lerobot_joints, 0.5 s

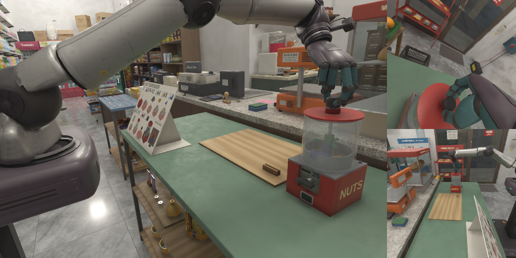R joints 22 65 46 36 105 -103 -69, 678 -208 267, 0 0 -100, -37 -93 1, 27, tips 16 26 124, 23 67 125, 6 68 125, -10 43 57, -22 41 51. Torso joints 721. Base. Camera 128 -511 391, 45 84 -31, 87 -50 -7
{"j1.pos": 21.6, "j2.pos": 64.8, "j3.pos": 45.8, "j4.pos": 36.1, "j5.pos": 105.2, "j6.pos": -103.5, "j7.pos": -68.8, "grip.pos": 28, "thumb_x.pos": 15.6, "thumb_y.pos": 26.0, "thumb_z.pos": 124.3, "index_x.pos": 23.3, "index_y.pos": 67.5, "index_z.pos": 124.9, "middle_x.pos": 6.3, "middle_y.pos": 67.8, "middle_z.pos": 125.2, "ring_x.pos": -10.3, "ring_y.pos": 42.7, "ring_z.pos": 56.5, "little_x.pos": -21.9, "little_y.pos": 41.4, "little_z.pos": 51.3, "t1.pos": 720.8, "forward.pos": 0.0, "left.pos": 0.0, "turn_left.pos": 0.0}

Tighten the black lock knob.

{"j1.pos": 29.2, "j2.pos": 58.0, "j3.pos": 49.1, "j4.pos": 53.4, "j5.pos": 103.0, "j6.pos": -89.9, "j7.pos": -78.0, "grip.pos": 34, "thumb_x.pos": 15.9, "thumb_y.pos": 22.2, "thumb_z.pos": 124.5, "index_x.pos": 23.6, "index_y.pos": 71.2, "index_z.pos": 125.6, "middle_x.pos": 6.1, "middle_y.pos": 71.2, "middle_z.pos": 125.0, "ring_x.pos": -9.4, "ring_y.pos": 41.5, "ring_z.pos": 56.1, "little_x.pos": -21.3, "little_y.pos": 40.8, "little_z.pos": 51.7, "t1.pos": 720.9, "forward.pos": -0.1, "left.pos": 0.0, "turn_left.pos": 0.0}
